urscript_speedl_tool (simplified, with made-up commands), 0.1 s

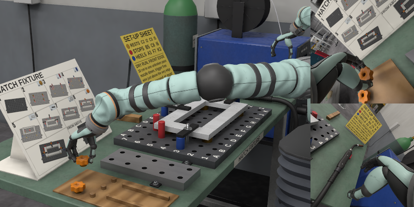R 543 436 1967, 0 100 0, -74 0 67, 64, tips 13 1 104, 18 78 105, 3 77 105. L -205 569 1213, 0 100 0, 95 0 -30, 32, tips 12 -17 104, 20 -61 105, 6 -62 105. Base. Camera 623, 0 32 95, 100 0 0

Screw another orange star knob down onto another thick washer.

right: speedl(in_tool([0.000, 0.000, 0.000, 0.00, 0.00, 0.00]), a=5)
right: rq_move(53)
right: set_thumb([0.000, 0.000, 0.000])
right: set_index([0.000, 0.000, 0.000])
right: set_middle([0.000, 0.000, 0.000])
left: speedl(in_tool([0.150, 0.035, -0.167, 0.00, 0.00, 0.00]), a=5)
left: rq_move(201)
left: set_thumb([0.010, -0.030, -0.011])
left: set_index([0.002, 0.020, 0.000])
left: set_middle([0.000, 0.000, 0.000])
set_base([0.000, 0.000, 0.00])
